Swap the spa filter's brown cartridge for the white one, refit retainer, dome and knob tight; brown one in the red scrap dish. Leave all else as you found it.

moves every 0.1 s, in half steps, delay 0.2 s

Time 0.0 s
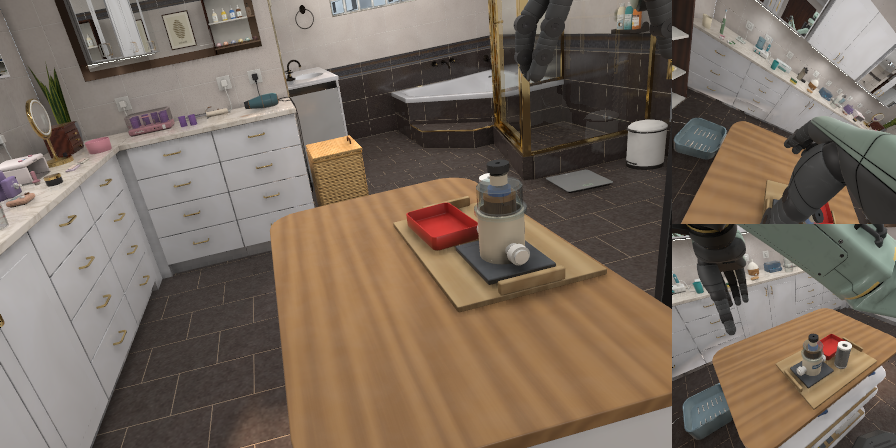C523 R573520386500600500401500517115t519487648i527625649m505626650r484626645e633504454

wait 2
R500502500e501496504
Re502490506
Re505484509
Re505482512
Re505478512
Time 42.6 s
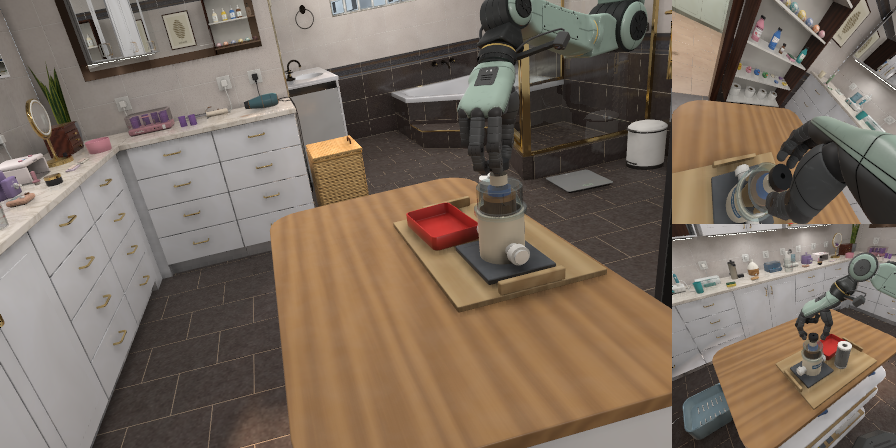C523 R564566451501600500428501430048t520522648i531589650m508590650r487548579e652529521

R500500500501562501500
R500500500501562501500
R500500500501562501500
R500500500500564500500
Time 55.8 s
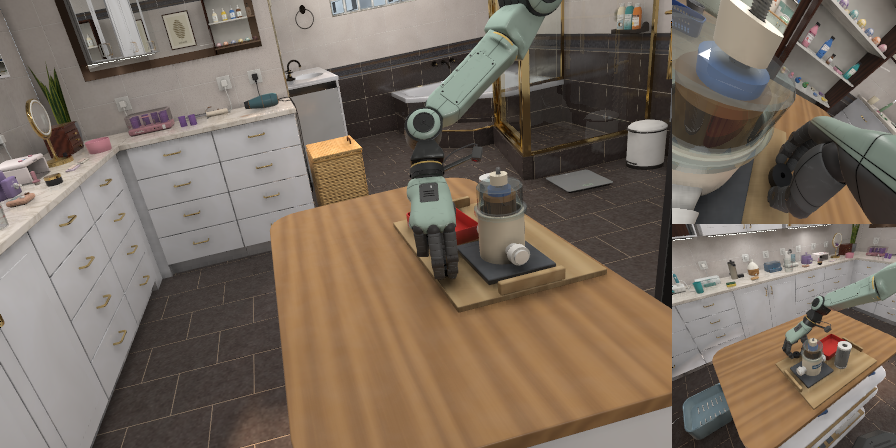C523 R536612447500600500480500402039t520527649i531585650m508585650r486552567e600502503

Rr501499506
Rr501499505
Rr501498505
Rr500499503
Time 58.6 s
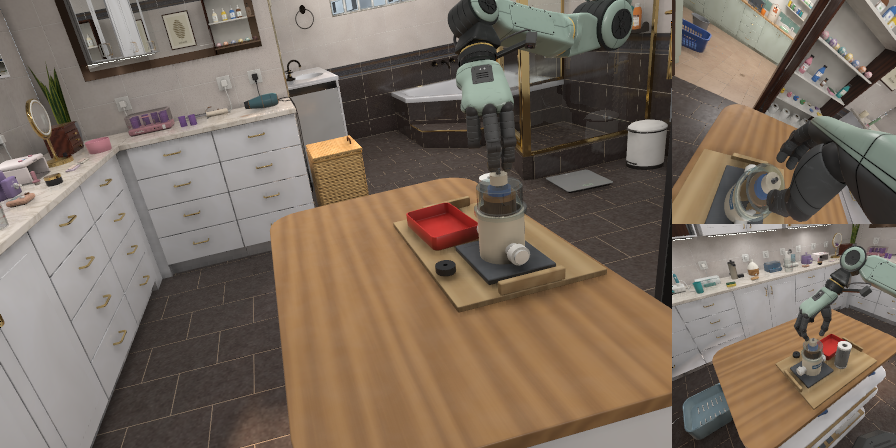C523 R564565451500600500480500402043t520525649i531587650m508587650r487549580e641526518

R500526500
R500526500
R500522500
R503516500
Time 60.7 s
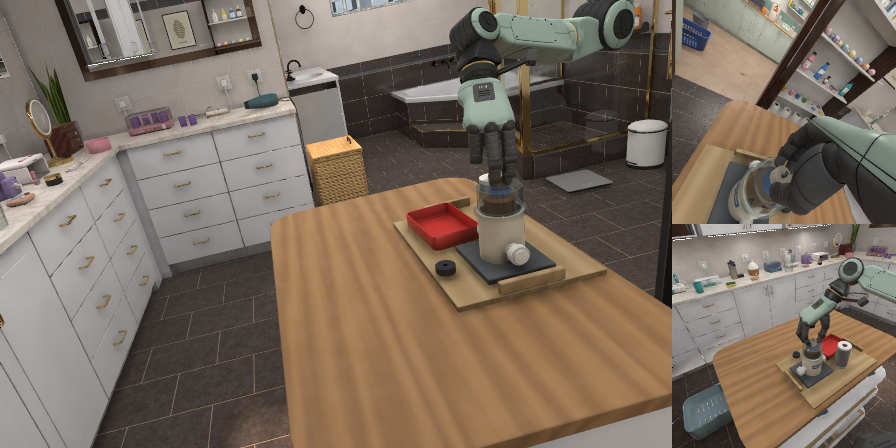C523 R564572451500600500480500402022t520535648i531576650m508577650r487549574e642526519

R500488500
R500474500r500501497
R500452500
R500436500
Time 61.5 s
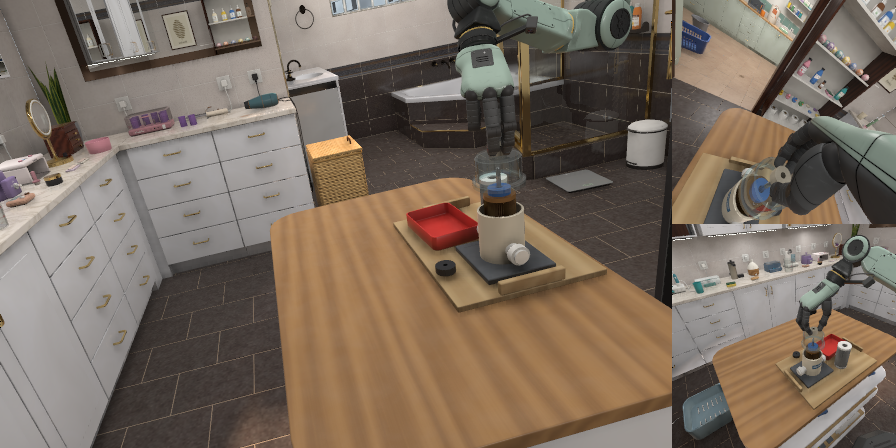C523 R564554451499600500480500402022t520536648i531576650m508577650r487551568e639525517

R480452510499506499500
R463470519501508499500
R443496529501512499500
R426522537500518500500
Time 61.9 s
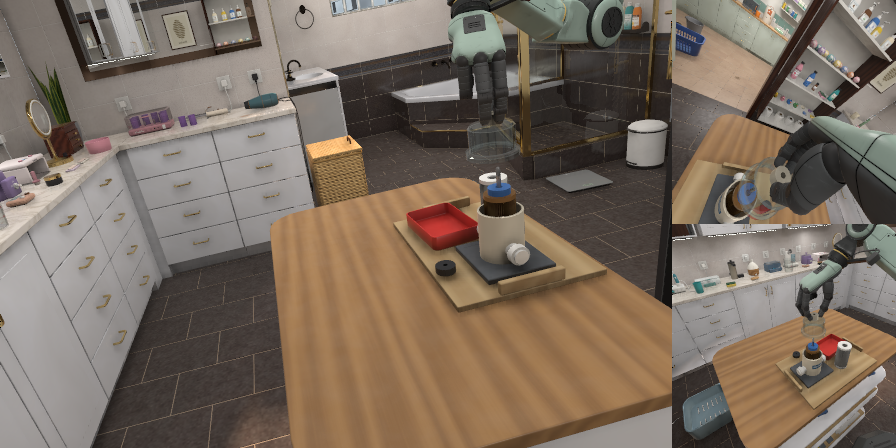C523 R559543453500600500476500403022t520536648i531576650m508577650r487551568e633523515

R418540541500522500500
R420552542500524500500
R422560542500526503500
R425564540500528503500
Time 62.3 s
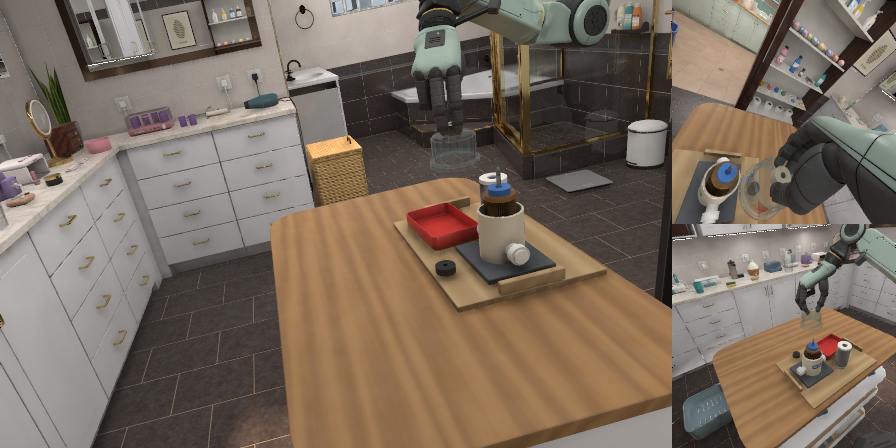C523 R543551462501600500461500408022t520536648i531576650m508577650r487551568e627521517

R428568537501530501500
R428572537503530503500
R430574536501530504500
R431576534500528503500
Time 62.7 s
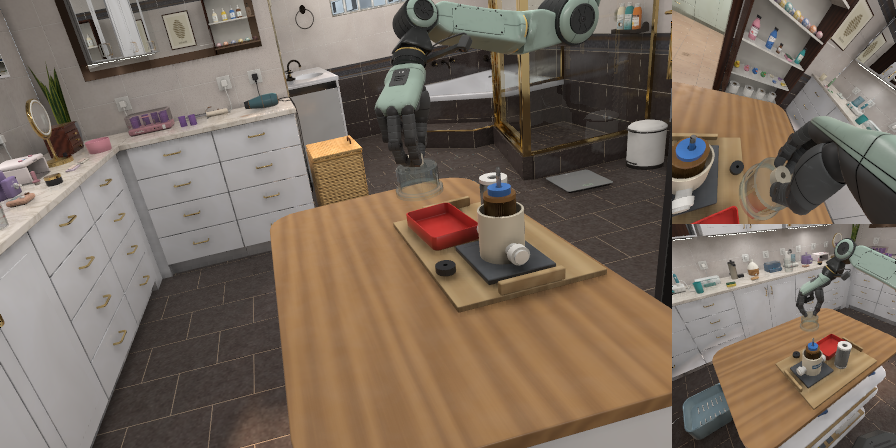C523 R526566470501600500442501418022t520536648i531576650m508577650r487551568e622519518

R437576532500526503500
R442576531500524503500
R450574525501520504500
R461568519501514504500
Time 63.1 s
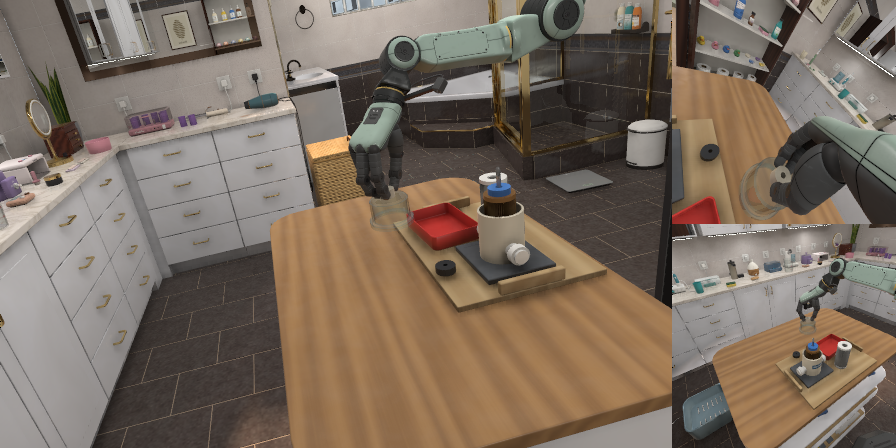C523 R512583477502600500427501432022t520536648i531576650m508577650r487551568e614515519

R472562514500510503500
R484550509500508503500t503512497m499493497
R493540504
R500528500501502501500
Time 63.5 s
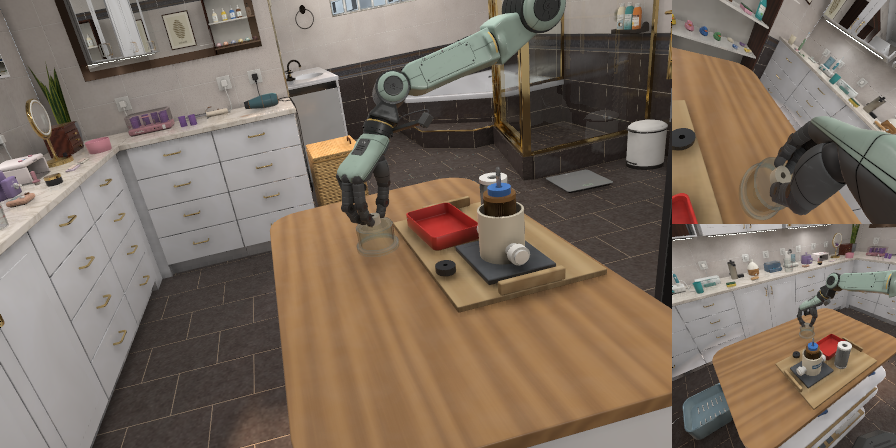C523 R505597481501600499421500438022t520536648i531576650m508577650r487551568e605509518

R500516500
hold
hold
Rt500512497i499494498m500495498
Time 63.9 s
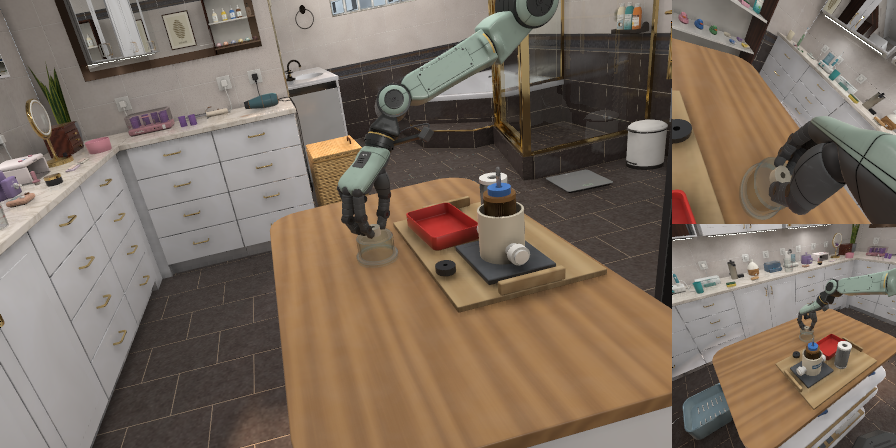C523 R505601481500600500421500439021t521536648i531576650m507576649r487551568e603508518

hold
Rt500506498i499497499m500497499
Rt501501500i500500501m500499500
R500500500t501500500i500501500m500501500
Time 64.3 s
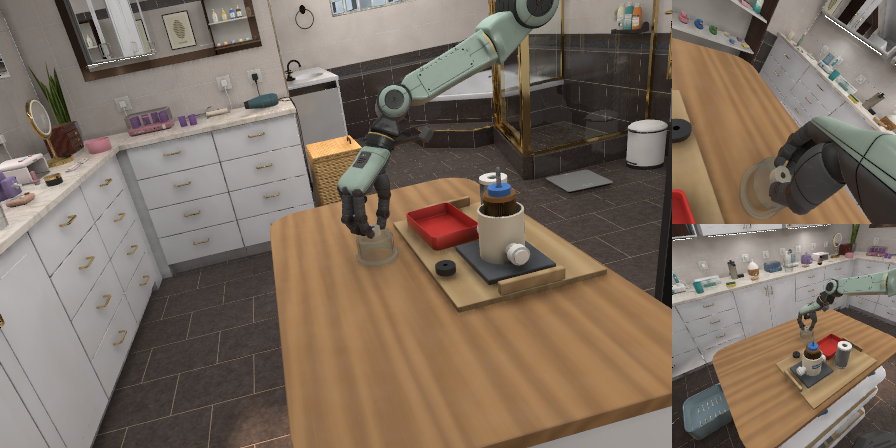C523 R505601481500600500421500439022t521535648i531576650m507576649r487551568e603508518

Rt501500500i500501500
Rt500499500i500501500m500501500
Ri500501500m500501500
Rt500495500i500505500m500505500
Rt499492500i500509500m500509500r500498505
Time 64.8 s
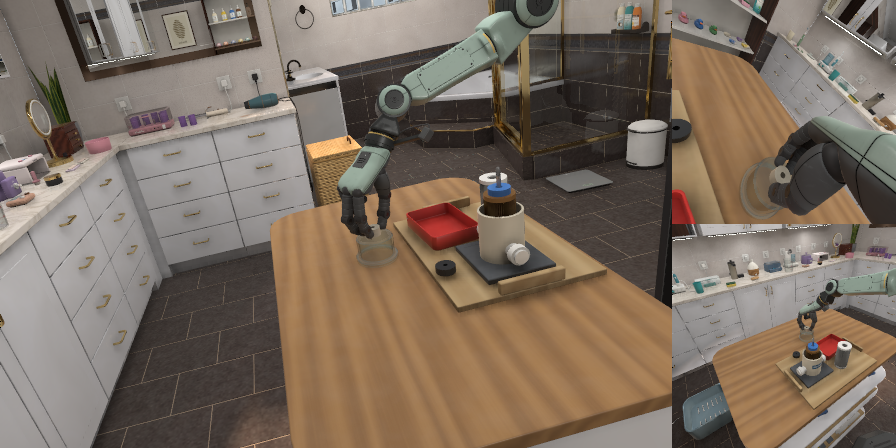C523 R505601481500600500421500439025t521534649i531578650m507578650r487551568e603508518

Rr500499506
Rt499496500m501504500r500499506
Rr500499507
hold
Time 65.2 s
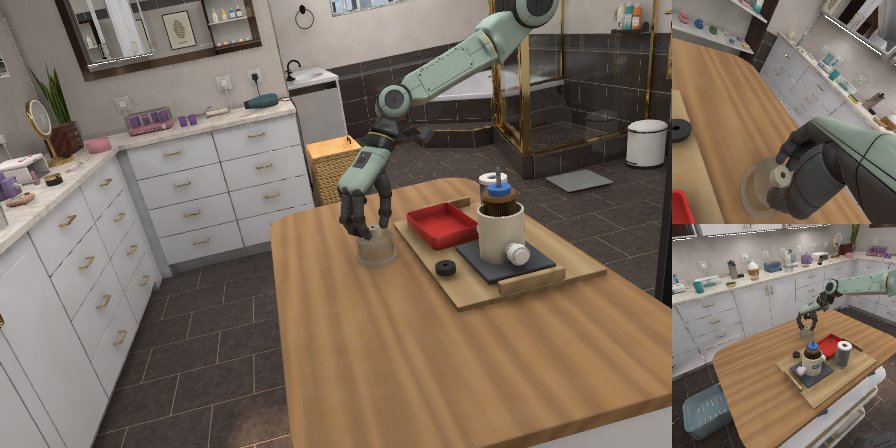C523 R505601481500600500421500439041t520526649i531586650m507586650r487550573e603508518

Rr500499504
hold
R500494500r500500501
R500484500
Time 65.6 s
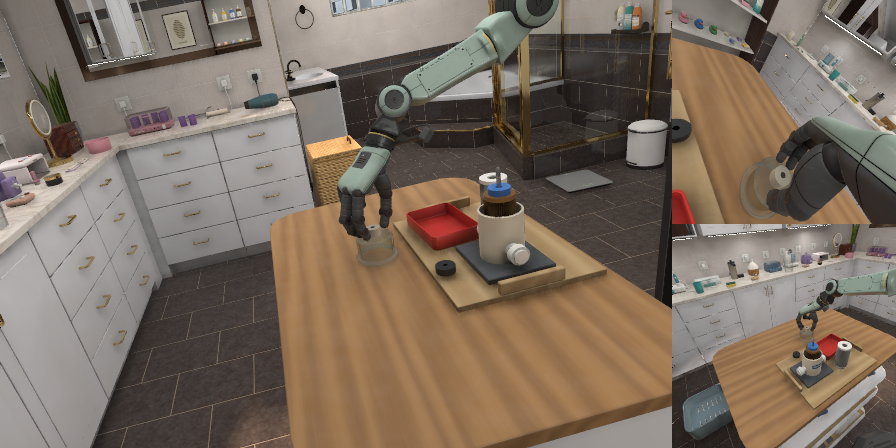C523 R505601481500600500421500439042t520526649i531587650m508586650r487549579e603508518

R503472497
R509464495
R520458490t499497500i499503500m500503500
R538458482t499496500i499504500m500505500
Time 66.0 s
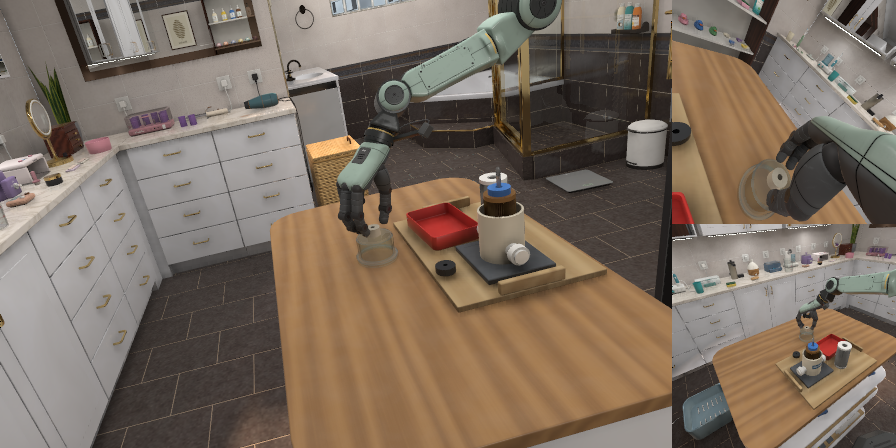C523 R506596480500600500421500439042t520526649i531587650m508586650r487549579e607511518

R550458475m500504500
R561456470t500498500
R570452464
R579452459
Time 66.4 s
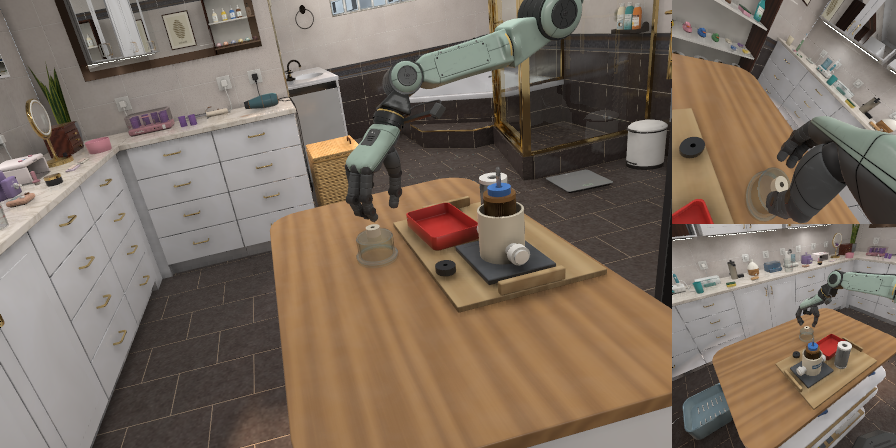C523 R514587476500600500421500439050t519522649i530590650m508591650r487549579e620519518

R585452457
R586454455
R586456455
R588458454
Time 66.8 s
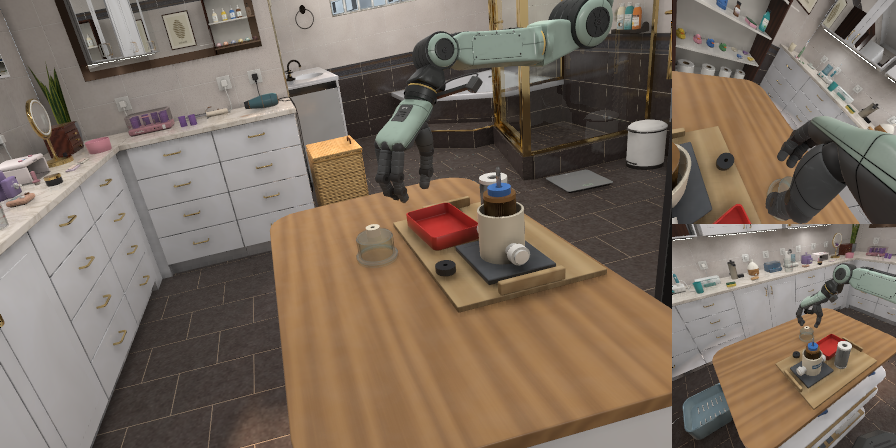C523 R532576467499600500421500439050t519522649i530591650m508591650r487549579e636525519

R589460453
R588466454
R582474457
R564486467
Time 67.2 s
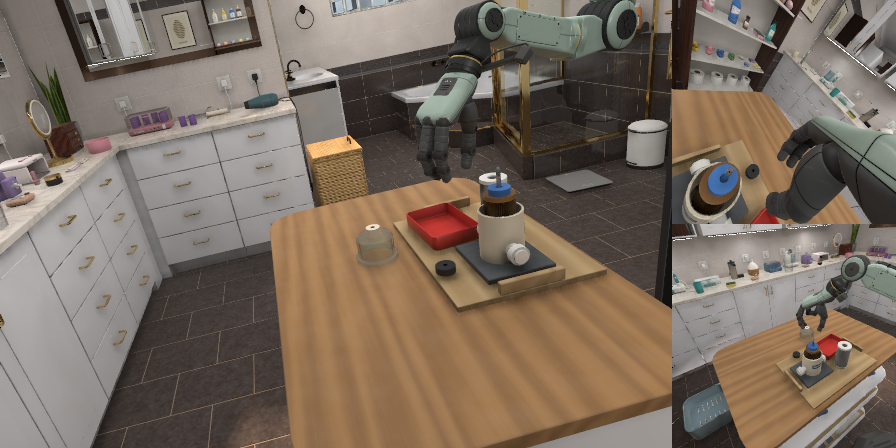C523 R549568459499600500421500439050t519522649i530591650m508591650r487549579e645527519

R541500477
R519506488
R504504496
hold
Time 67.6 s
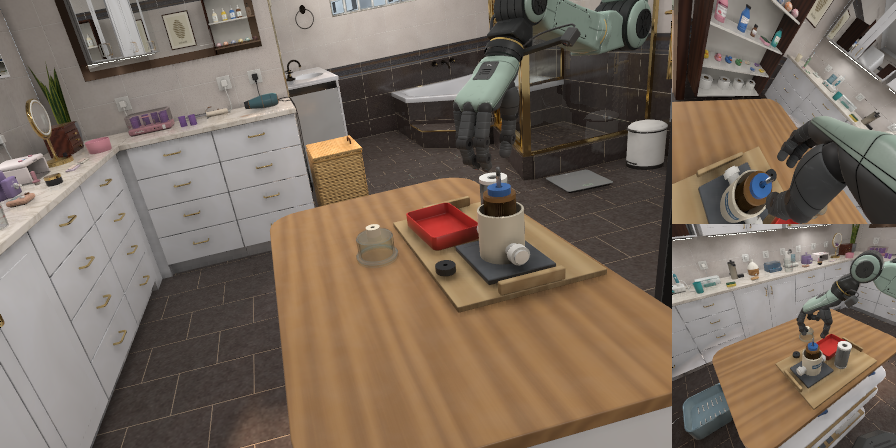C523 R564565452500600500421500439050t519522649i530591650m508591650r487549579e653528521

R500500500
hold
R501510499
R501526499
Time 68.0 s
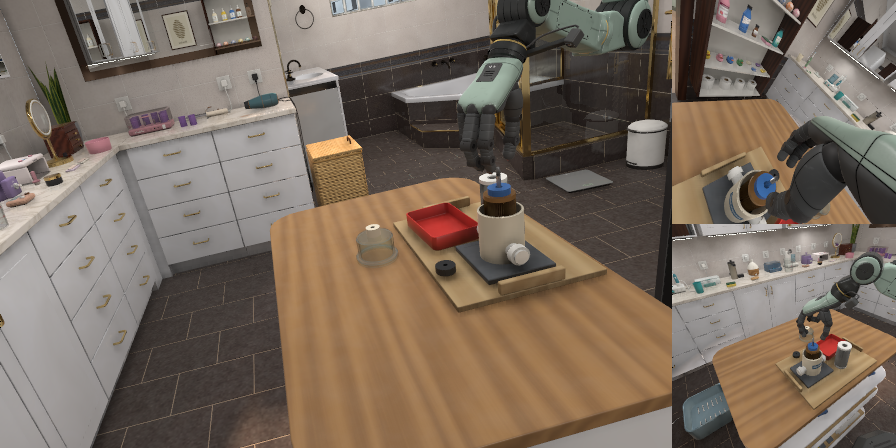C523 R564565451500600500421500439050t519522649i530591650m508591650r487549579e653528521

R501540499
R500548500
R500546500
R501534501
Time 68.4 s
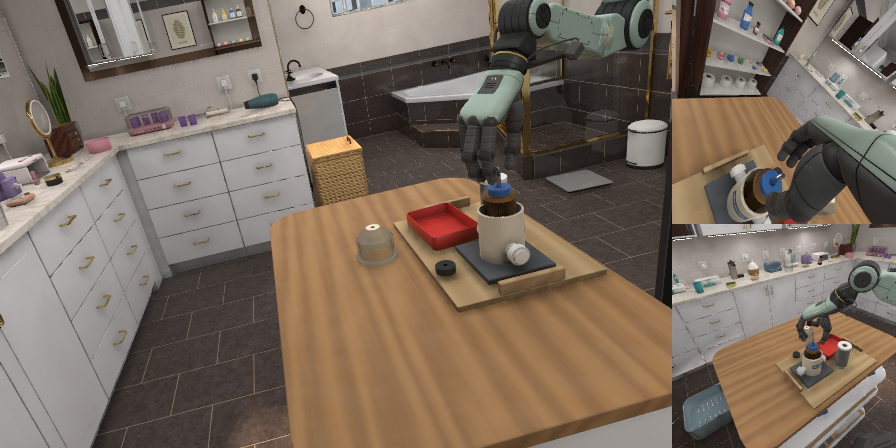C523 R564573451500600500421500439050t519522649i530591650m508591650r487549579e654529522

R501518501
hold
hold
Rt500503500i500497500m500498500
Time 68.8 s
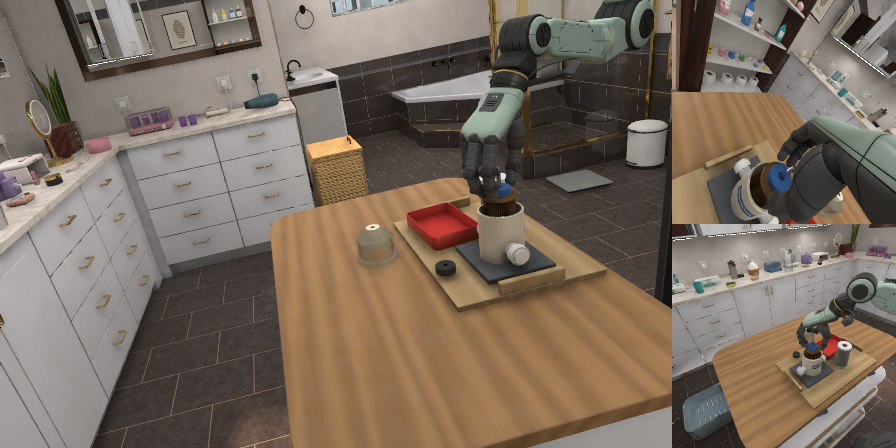C523 R564578451500600500421500439050t519522649i530591650m508591650r487549579e655529522

Rt500506500i500494500m500495500
Rt500509500i500490500m500491500
Rt500510500i500494500m500490500
Rt500504500i500494500m500495500
Rt500499500i500498500m499500500
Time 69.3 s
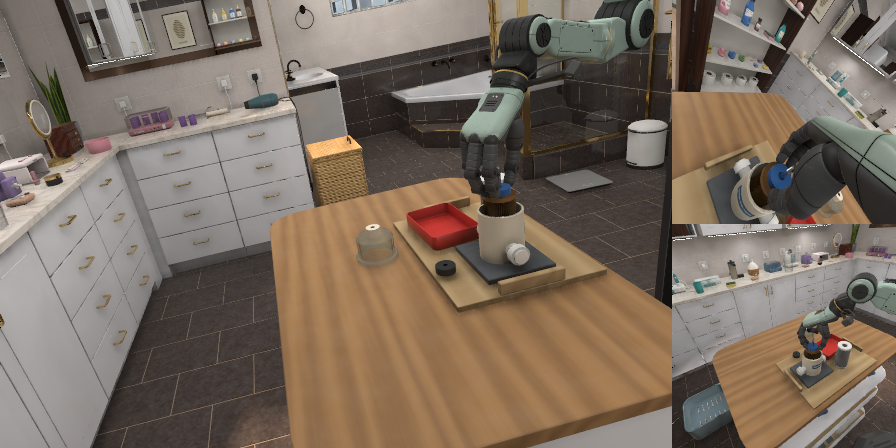C523 R564578451500600500421500439035t520529649i530583650m508583650r487549579e655529523

Rt500503499i500496499m500499499r500500499
Rt501508498i500495499m500497499r500500497
Rt501509498m500496499r500500496
Rt501507499i500496499m500497499
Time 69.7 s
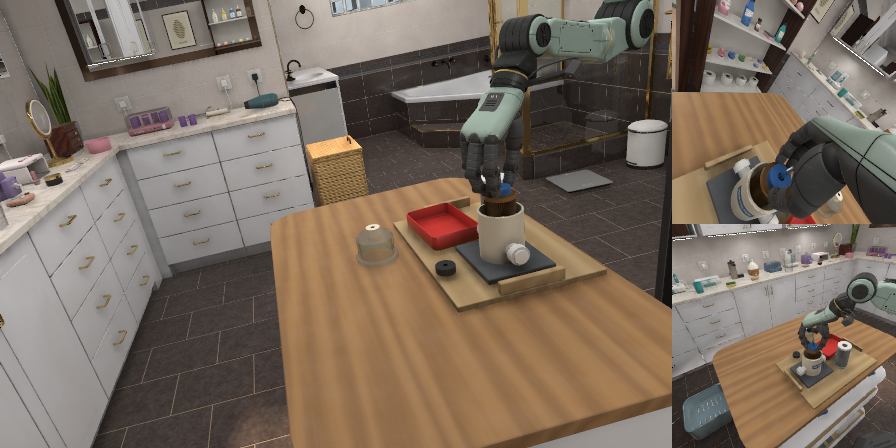C523 R564578451500600500421500439033t519529649i531581650m508582650r487549578e655529522

Ri499495499m500496499r500500497
Rr500500497
Rt500507499r500500497
R500498500m500497499r500501497
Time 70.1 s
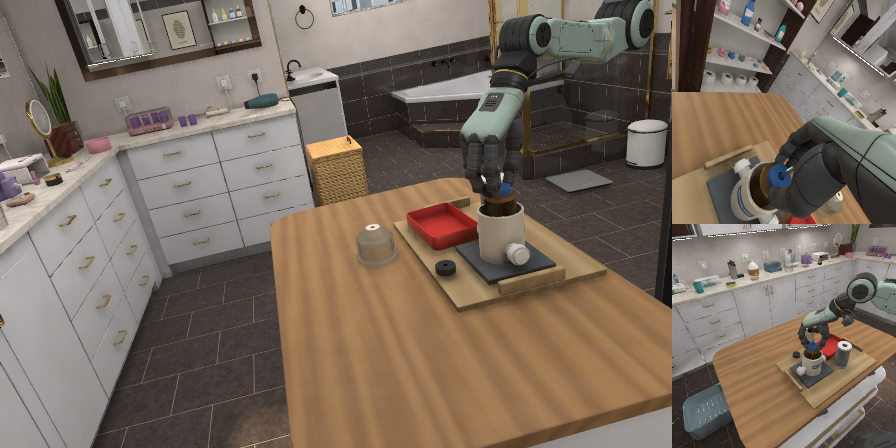C523 R564578451500600500421500439033t520530649i531581650m508581650r487549574e655529523

R500488500r500501497
R500474500
R500456500t501508498r500501497
R500442500
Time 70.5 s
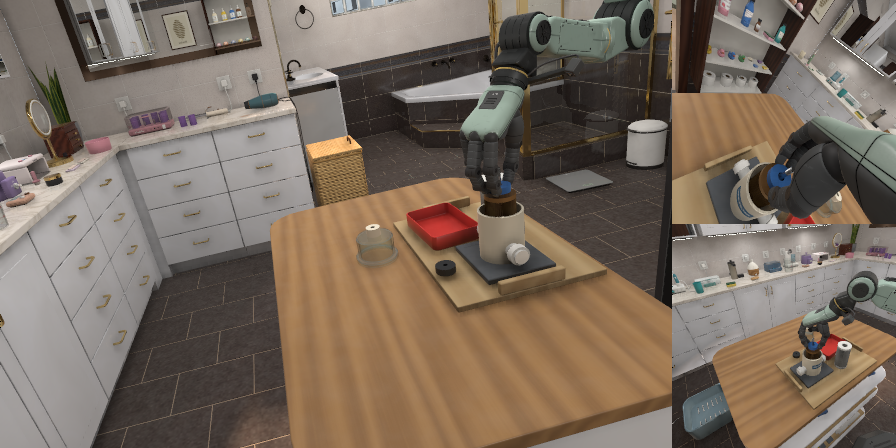C523 R564575451500600500421500439033t519529649i531581650m508581650r487550570e655529522

R500436497
R500440492t501509498i499495499r500501499
R503458479t501510498i499494498m500496499
R505484463t501509499i500495499
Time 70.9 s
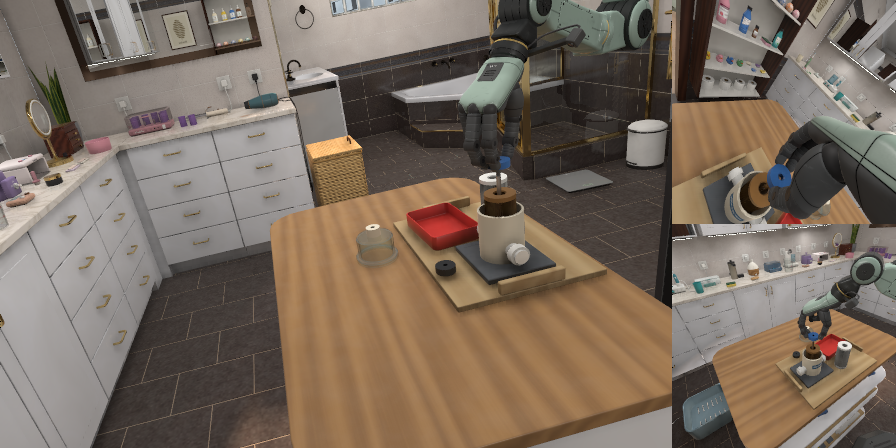C523 R564563451500600500421500439032t519530648i531581650m508581650r487551568e653528521

R507516445t501507499m500497499
R510542430i500496499
R510558427t501508498
R511568428t501509498i499495499
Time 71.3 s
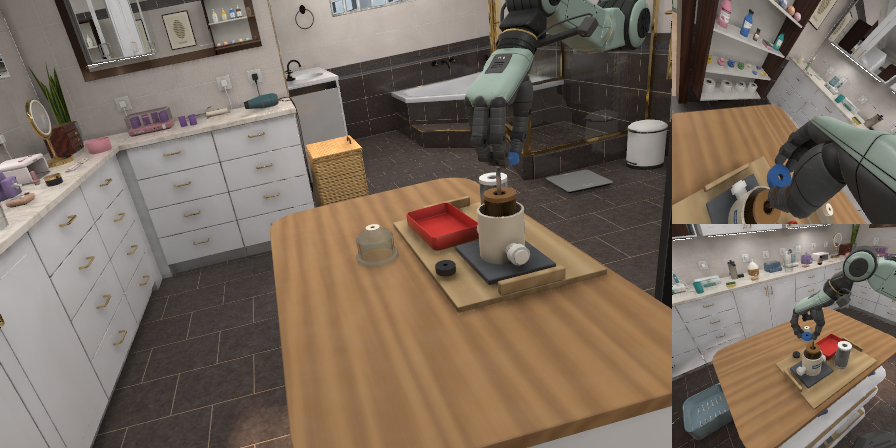C523 R566564439500600500421501439032t520530649i531581650m508581650r487551568e649527516

R510574433t501510498m499496499
R509578435t501511498i499494499
R508580440
R507582445
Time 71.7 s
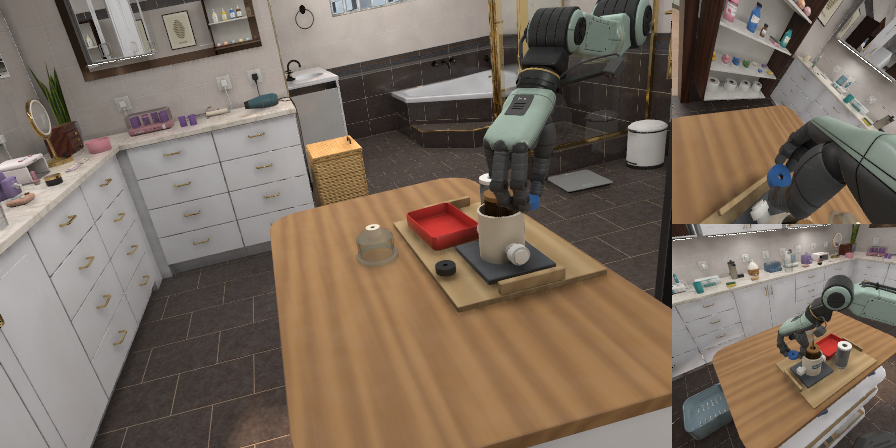C523 R568580424501600501421501439032t520530649i531581650m508581650r487551568e646526509

R509586450t501510498
R507584454
R505582463
R504578475
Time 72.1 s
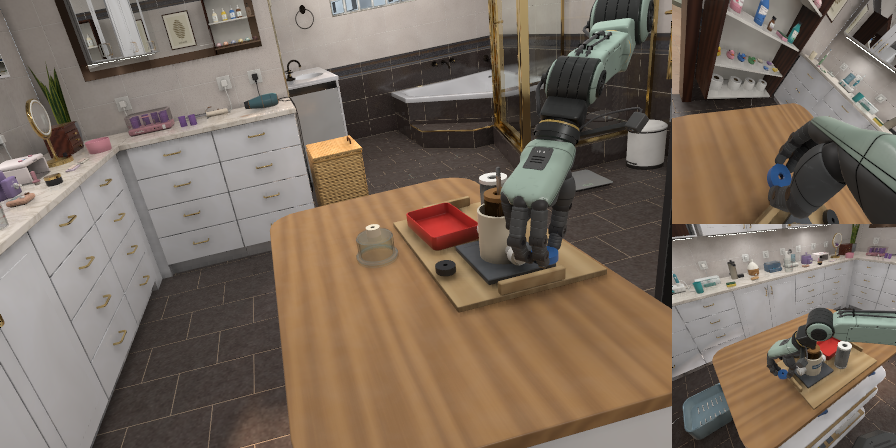C523 R569598412501600501421501439032t520530649i531581650m508581650r487551568e642523500

R504564486
R502548493
R500532500
R500522503
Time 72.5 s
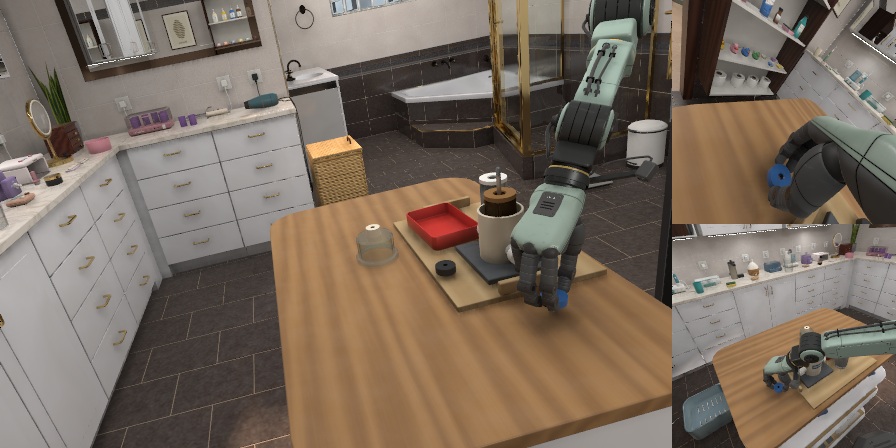C523 R570612408501600500421501439032t520530649i531581650m508581650r487551568e638519493

R500512503t501508499
R500504500t501507499i499495499m501497499
hold
hold
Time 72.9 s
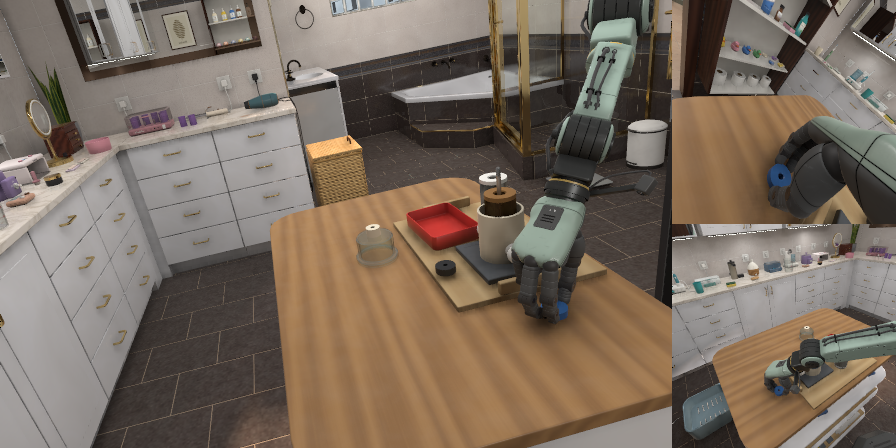C523 R570615408500600500421500439032t520530649i531581650m508581650r487551568e636518492

Rt501506499i499496499m500498499
Rt500503500i500498500m500499500
Rt500499500i500501500m499500500
Rm500501500
Rt500499500i500501500m500501500
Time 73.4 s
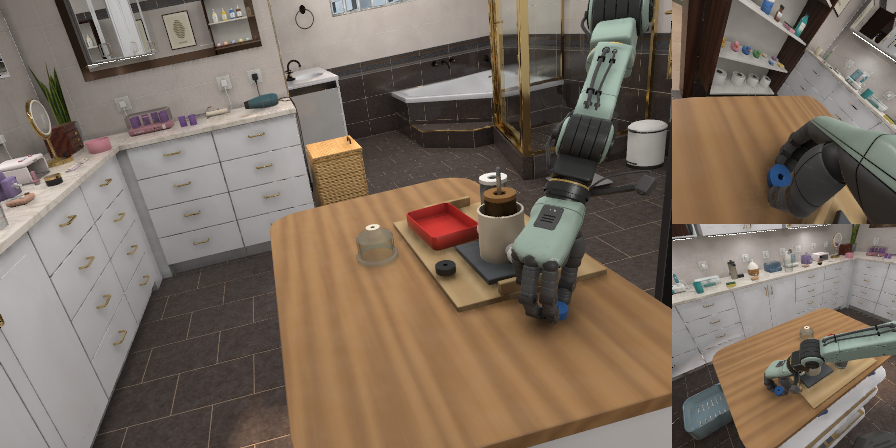C523 R570615408500600500421500439033t520529649i531581651m508582650r487551568e636518491

Ri500501500m500502500
Rt500498500i500503500m500503500
Rt500495500i500507500m500506500r500499502
Rt500493500i500509500m500507500r500498506
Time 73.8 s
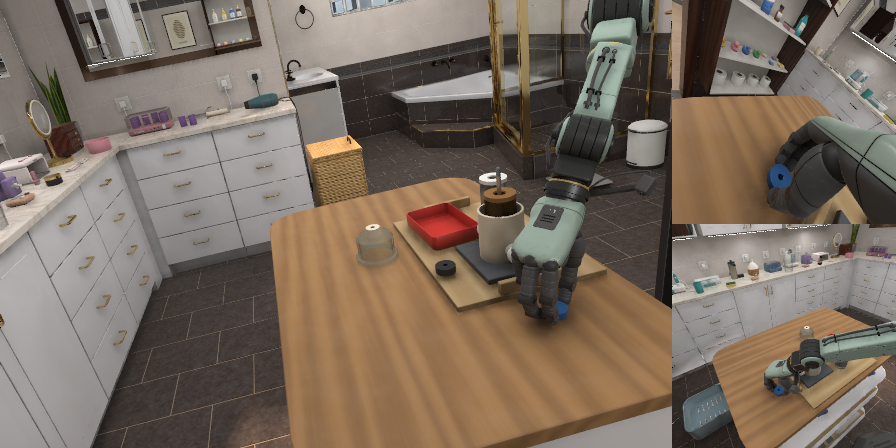C523 R570615408500600500421500439036t520528649i531583651m508583650r487551568e636518492

Rt500495500r500497508
Ri500503500r500498508
Rr500499506
hold
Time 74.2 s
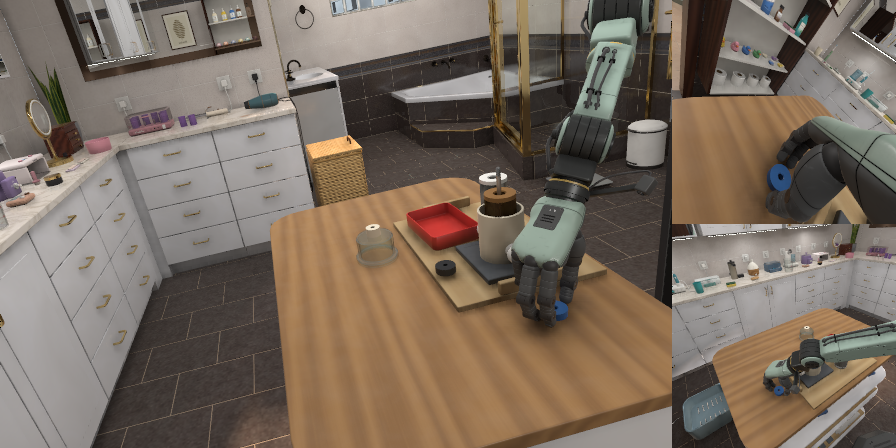C523 R570615408500600500421500439050t520521649i531591651m508590650r487549574e636518492

hold
Rr500500501
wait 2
R500492500
R500480500
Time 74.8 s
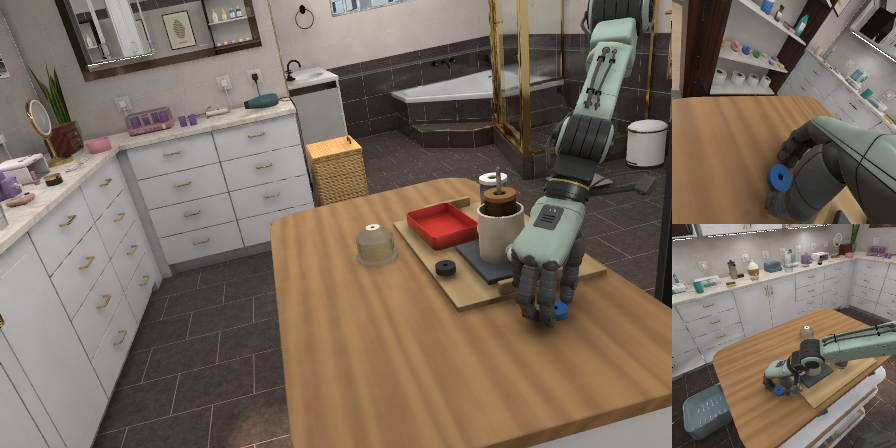C523 R570615408500600500421500439051t520521649i531592651m508591650r487548579e636518492

R500460506
R499442517
R496432528t500497500i500503500m500504500
R495430539t500493500i500506500m500507500
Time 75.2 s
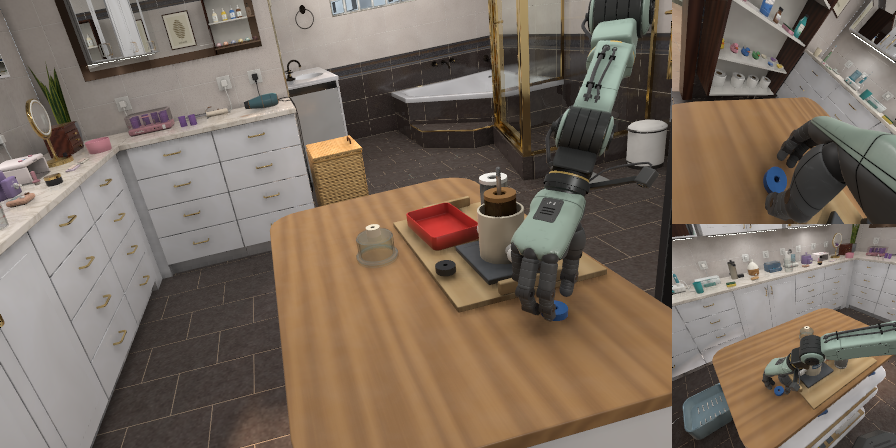C523 R570609409500600500421500439051t520521649i531592651m508591650r487548580e640521497

R493428552t500492500i500507500m500508500
R491424562
R489424569
R489426572
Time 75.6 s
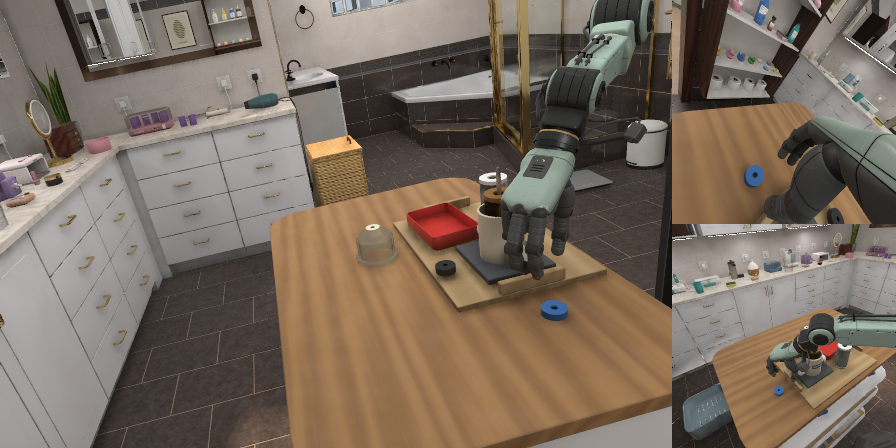C523 R569593419500600500421500439064t519514649i531598651m508598650r487548580e646525508

R489430574
R488432577
R488436577
R489442574
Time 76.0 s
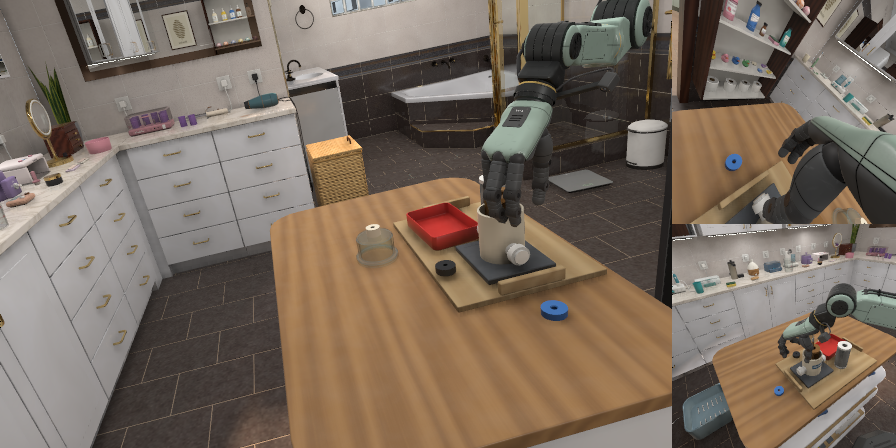C523 R566577435500600499421499439067t519513649i531599651m508599650r487548580e651528517

R491456562
R493476544
R494490527
hold
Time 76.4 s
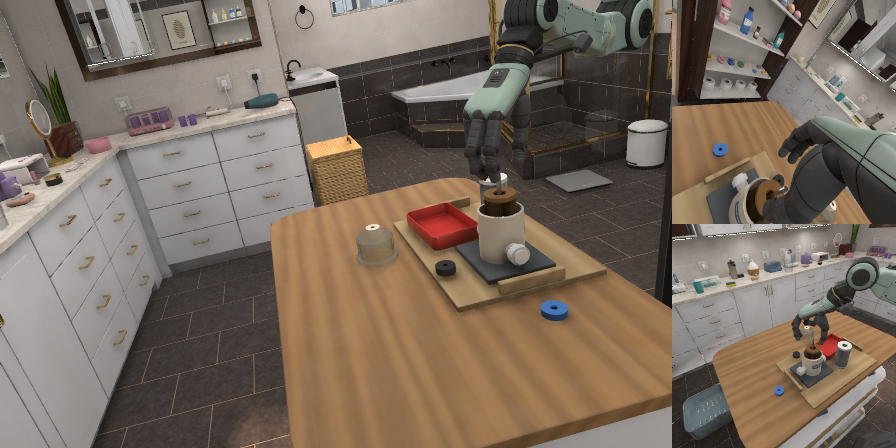C523 R565566449500600499421499439067t519513649i531599651m508599650r487548580e653528521

hold
hold
hold
R500514500
